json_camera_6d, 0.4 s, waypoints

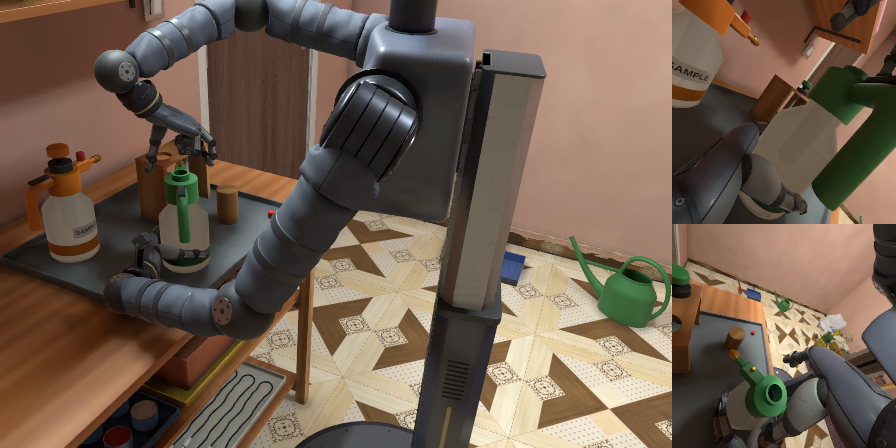R -309 -121 1200, -7 87 50, 86 -20 47, 96, tips 16 -13 123, 24 104 125, 7 106 126, -10 40 66, -21 39 59. L -311 38 1290, 70 -11 71, 65 52 -56, 95, tips 15 3 125, 21 -112 119, 4 -102 126, -12 -102 123, -28 -105 101. Base. Camera 1558, 6 -87 -49
{"right": {"position": [-0.309, -0.121, 1.200], "rotation": [-0.501, -0.462, 0.732, 0.863, -0.196, 0.466], "gripper": 0.096, "thumb": [0.016, -0.013, 0.123], "index": [0.024, 0.104, 0.125], "middle": [0.007, 0.106, 0.126], "ring": [-0.010, 0.040, 0.066], "little": [-0.021, 0.039, 0.059]}, "left": {"position": [-0.311, 0.038, 1.290], "rotation": [0.308, -0.844, -0.438, 0.646, 0.524, -0.556], "gripper": 0.095, "thumb": [0.015, 0.003, 0.125], "index": [0.021, -0.112, 0.119], "middle": [0.004, -0.102, 0.126], "ring": [-0.012, -0.102, 0.123], "little": [-0.028, -0.105, 0.101]}, "base": [0.000, 0.000, 0.000]}

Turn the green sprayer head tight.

{"right": {"position": [-0.309, -0.122, 1.199], "rotation": [-0.989, -0.130, 0.071, 0.125, -0.474, 0.872], "gripper": 0.096, "thumb": [0.016, -0.013, 0.123], "index": [0.024, 0.105, 0.125], "middle": [0.007, 0.106, 0.126], "ring": [-0.010, 0.040, 0.066], "little": [-0.022, 0.040, 0.058]}, "left": {"position": [-0.311, 0.038, 1.290], "rotation": [0.312, -0.844, -0.436, 0.645, 0.525, -0.555], "gripper": 0.080, "thumb": [0.013, -0.030, 0.126], "index": [0.021, -0.104, 0.122], "middle": [0.004, -0.077, 0.125], "ring": [-0.012, -0.097, 0.124], "little": [-0.028, -0.105, 0.101]}, "base": [0.000, 0.000, 0.000]}
